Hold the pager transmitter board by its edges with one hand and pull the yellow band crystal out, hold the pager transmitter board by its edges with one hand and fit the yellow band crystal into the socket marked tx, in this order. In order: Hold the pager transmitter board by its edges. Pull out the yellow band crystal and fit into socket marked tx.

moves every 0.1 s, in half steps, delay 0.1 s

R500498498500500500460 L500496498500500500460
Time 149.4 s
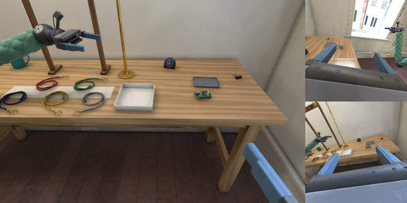C537 R548552289491507599599506508110e496657211 L440560423596507472471504404110e271591405

R501502514498500500460 L508498497496498500500
R503510538492500499460 L522502496488494497500
R507520567486498497460 L539506495478490494500
R507526587482498497460e535482519 L553506494473486492500
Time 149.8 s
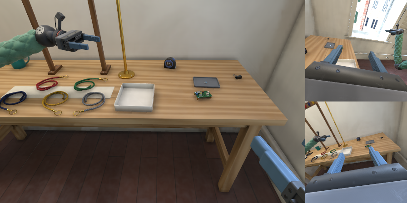C537 R549555296491512599599505509062e499656211 L444561423597503475475497403070e274593405

R508530597480498496460e538480527 L561508495470486494500
R508530601480498496477e542476529 L567510495468484494500
R508528601478498496500e544472531 L573514494466484495500
R506528603478500496500e545470538 L581518492466484497500
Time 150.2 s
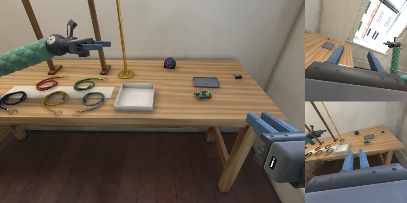C537 R550561317489527596599504510018e507651217 L458564422599494485484476404070e283595409

R507524589482500497500e539474537 L575518494472486500500
R505520565486500497500e528482530 L561516495480490500500
R502512546490500497500 L547510494486494501500
R501510540490500497500 L543508493488496501500
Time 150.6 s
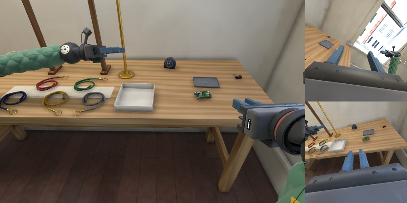C537 R552566333490537592599503509018e513647223 L472568422599492494491461409070e292585417

R503510542490498499500 L541510495488494503500
R504514550490498499500 L550514496488494505500e555424540
R505516559488500499500 L558518497489494507500
R505518565486500497500e521480546 L567524495489494507500
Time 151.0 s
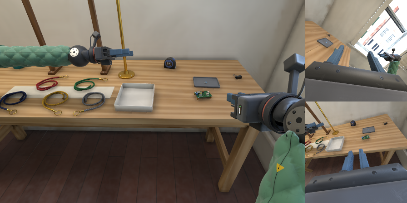C537 R552569344489544589599503510018e517643228 L482571421600494498495452412070e301571425

R506520575484500497500e526474556 L575528496491494509500e588458529
R507524591482498497500e527468566 L589534493493496513500e608452528
R508528599480498496500e528462572 L597540493498498520500e620432529
R508528603480498496500e526460578 L601540496504498522500e629414524
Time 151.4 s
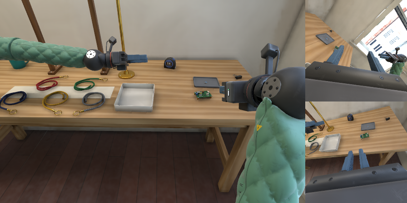C537 R554575361489555583599502511018e523637240 L499579421600502501502448414070e320559431

R508528603478498496500e524458582 L599546494510500525500e635402517
R508526601478498494500e522456584 L597546495514500527500
R506524601478498494500e517454586 L591544497520502530500
R506526599480500496500e511454585 L580542500524502528500
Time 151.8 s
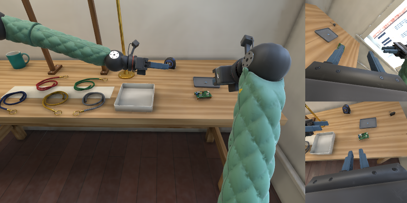C537 R556581380490566574599501512018e527630252 L518588421598517501509455411070e340543433

R506526601480500496500e507450589 L572540502526502528500
R508526601480498496500e505448591 L564540501528502528500
R506528599480498496500e501446592 L554540502528502526500
R507532597480500496500e495448590 L548542506528502524500
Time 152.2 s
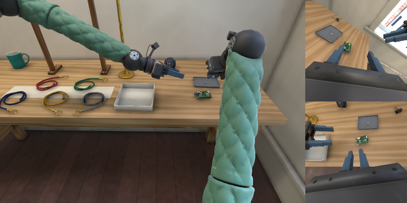C537 R557588404490578562599501514018e529618273 L534598422593537505514478404070e372515426

R504546583480500494500e490458575 L538542507526502522500
R499560566482498495500e487470561 L532542506527500520500
R497566542486498497500e485488539 L526540506521500516500
R496562528490500497500e482500527 L526536504513500511500
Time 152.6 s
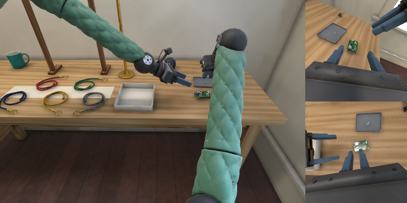C537 R558598418492585552599500515018e527612283 L541607423588547511515495401070e388505418

R495556518 L524538504508500507500
R495542514 L522532502
R495524508500500500500 L514522501
R496506504
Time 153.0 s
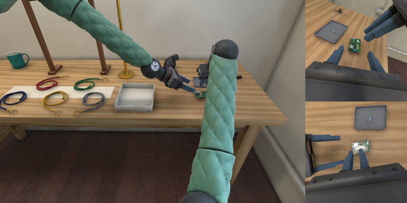C537 R558610421493587549599500514018e525614285 L546615425586550513514500401070e399507414

hold
hold
R498496500
hold
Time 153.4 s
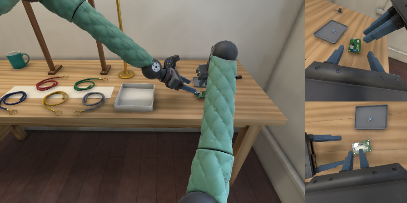C537 R558610421493587549599500515018e525614285 L546614424586550513514500401070e399507413

L498496498
R496494500 L496494498
hold
hold
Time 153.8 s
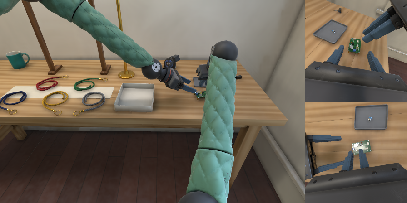C537 R557609422493587549599500515018e525614285 L546614424586550513515500401070e399506413

hold
R498508506 L510512501
R497520512 L522530504
R497526514 L528540504
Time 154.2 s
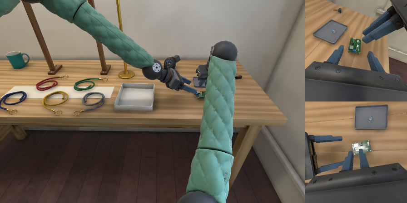C537 R557611422493587549599500515018e525614285 L547616424586550513514500401070e400508413

R499524512 L526536506
R497518510 L522528504
R497512508 L516522501
R498510506 L512518499
